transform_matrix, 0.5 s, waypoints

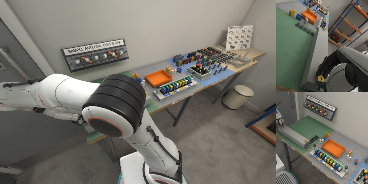R 390 324 104, 0 -2 -100, -5 -100 2, 14, tips 17 51 175, 34 84 177, 8 88 177, -14 60 79, -31 60 72. Base. Camera 18 132 611, 67 -23 -71, -32 -95 0
matrix: 0.999 -0.047 0.002 0.390 -0.047 -0.999 -0.023 0.324 0.004 0.023 -1.000 0.104; gripper: 0.014; thumb: 0.017 0.051 0.175; index: 0.034 0.084 0.177; middle: 0.008 0.088 0.177; ring: -0.014 0.060 0.079; little: -0.031 0.060 0.072
base: 0.000 0.000 0.000

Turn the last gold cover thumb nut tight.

matrix: 0.990 -0.144 0.003 0.389 -0.144 -0.989 -0.019 0.324 0.005 0.018 -1.000 0.104; gripper: 0.001; thumb: 0.033 0.087 0.159; index: 0.030 0.068 0.171; middle: 0.007 0.067 0.167; ring: -0.014 0.061 0.079; little: -0.030 0.059 0.072
